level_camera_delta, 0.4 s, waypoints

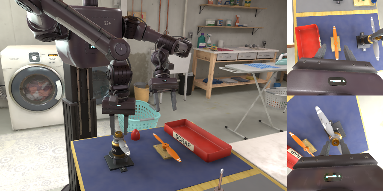R -75 378 738, 0 100 0, -100 0 0, 34. L 100 330 856, 13 84 -53, -97 0 -24, 58. Camera 1366, 1 31 95, 100 -3 0

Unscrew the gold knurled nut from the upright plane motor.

R499501499500602500500 L500500499
